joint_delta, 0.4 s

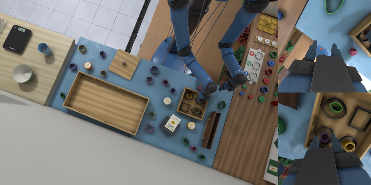R joints -34 29 72 -6 -86 22, 574 93 53, 26 6 -96, 21 -98 0, 41. L joints 6 7 111 0 -113 7, 480 256 87, 10 1 -99, 21 -98 1, 48. Torso joints 731. Base. Camera 739 -398 1371, -15 -1 -99, -5 100 0

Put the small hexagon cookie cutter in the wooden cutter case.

R547420682514390462514 L469498501499501506500 B500500500
